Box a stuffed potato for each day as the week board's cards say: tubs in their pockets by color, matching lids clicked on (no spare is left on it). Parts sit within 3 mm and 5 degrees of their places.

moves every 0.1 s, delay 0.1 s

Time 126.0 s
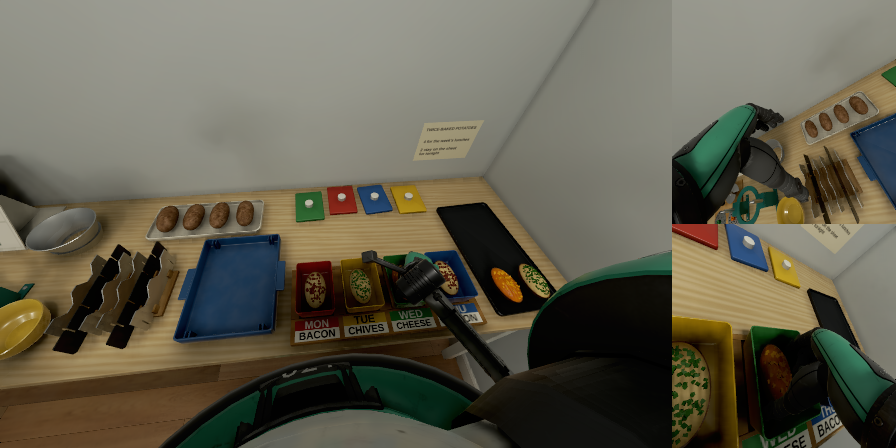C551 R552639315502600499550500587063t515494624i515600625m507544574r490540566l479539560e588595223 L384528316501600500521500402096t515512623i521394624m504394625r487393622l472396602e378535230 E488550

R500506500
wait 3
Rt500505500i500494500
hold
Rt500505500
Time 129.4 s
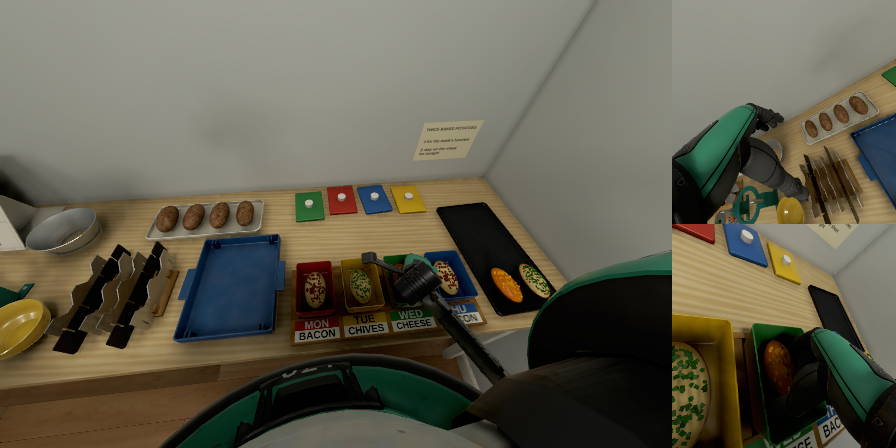C551 R552640315502600499552500585046t515505624i515587625m507545563r490543556l478542551e587595223 L384528316501600500521500402096t515512623i521394624m504394625r487393622l472396602e378535230 E488550

R499502500500502500500
hold
hold
hold
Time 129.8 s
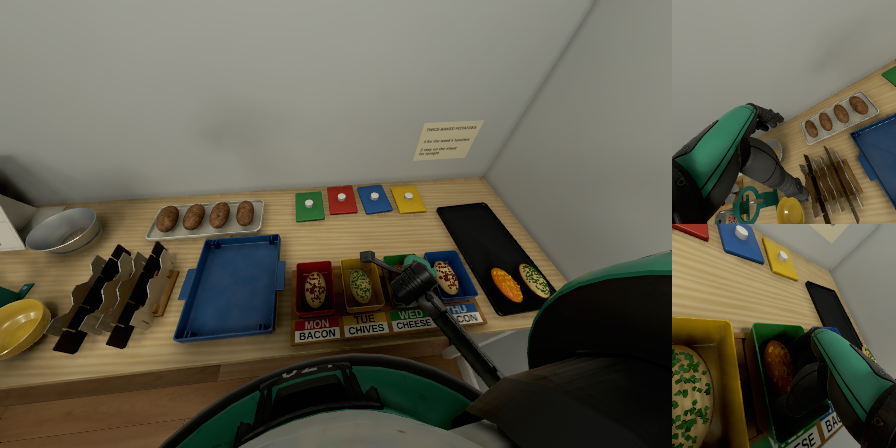C551 R552641315502600499556500583046t515505624i515587625m507545563r490543556l478542551e585596223 L384528316501600500521500402096t515512623i521394624m504394625r487393622l472396602e378535230 E488550

Rt501509500i500491500
Rt500499500i500499500
Ri500501500
Rt500499500i500502500
Rt500499500i500502500
Rt500498500i500502500
Rt500492500i500509500m500499504r500498504l500498503
Rt500492500m500499506r500499503l500499503
Rt500496500m500500506r500498507l501498505
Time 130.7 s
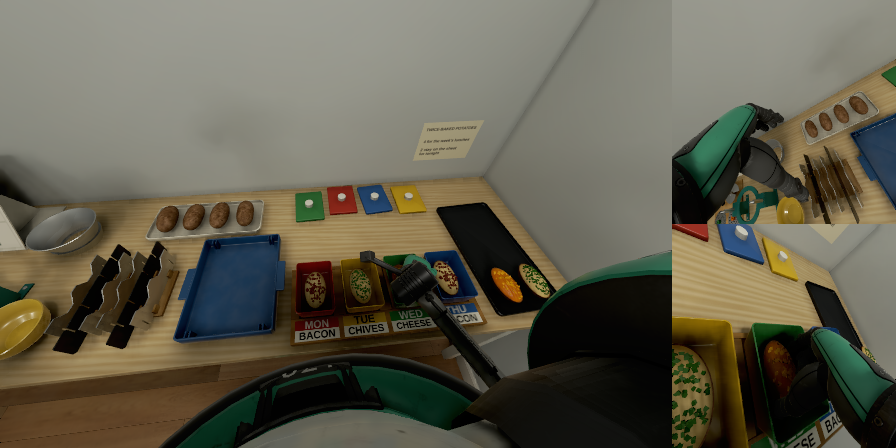C551 R552641315502600499556500583055t515499624i515593626m507545564r490543556l478542551e585596223 L384528316501600500521500402096t515512623i521394624m504394625r487393622l472396602e378535230 E488550

Rm500500506r500500504l500499503
R500495500m500500505r500500504l500500503
R500488500m500499504r500500502l500500502
R500479500r500500502
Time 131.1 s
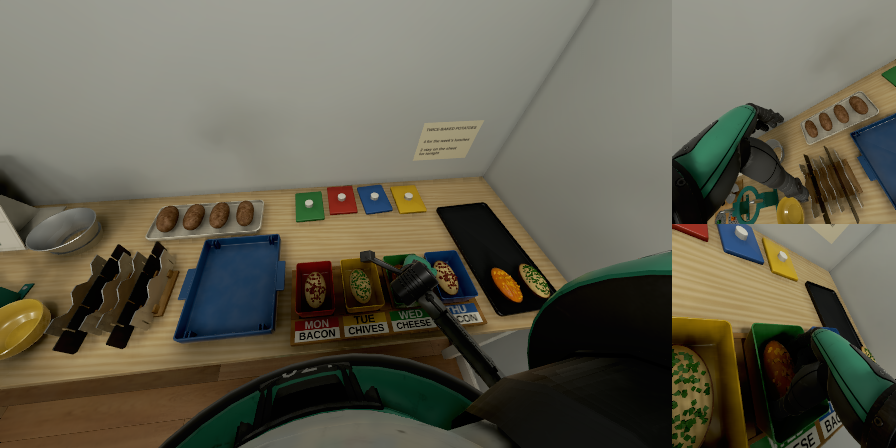C551 R552640315502600499556500583061t515495624i515599625m507544572r490542563l478540556e585596223 L384528316501600500521500402096t515512623i521394624m504394625r487393622l472396602e378535230 E488550

R500472500l500500501
R500471500r500499502l501500501e501501506
R500475500e502501507
R500484500
